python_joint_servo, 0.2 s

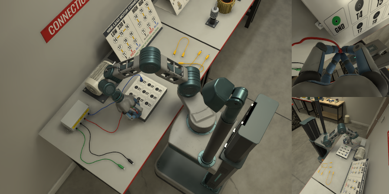R joints 32 -65 38 95 -49 76 -120, 370 141 90, -55 -14 -82, -79 -24 57, 9, tips 0 -18 156, 18 0 156, 0 9 152, -9 0 152. Torso joints 581. Base. Camera -76 613 1539, 29 -36 -89, -83 -55 -5
arm.servo_j([0.564, -1.129, 0.667, 1.649, -0.847, 1.327, -2.087])
arm.gripper.move(0.009)
arm.move_thumb(0.000, -0.018, 0.156)
arm.move_index(0.018, 0.000, 0.156)
arm.move_middle(0.000, 0.009, 0.152)
arm.move_ring(-0.009, 0.000, 0.152)
torso.move(0.581)
base.move(0.000, 0.000, 0.000)

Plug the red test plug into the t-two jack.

arm.servo_j([0.805, -1.450, 0.570, 1.656, -0.498, 1.275, -2.174])
arm.gripper.move(0.000)
arm.move_thumb(0.000, -0.002, 0.147)
arm.move_index(-0.008, 0.000, 0.140)
arm.move_middle(0.000, -0.008, 0.141)
arm.move_ring(0.007, 0.000, 0.141)
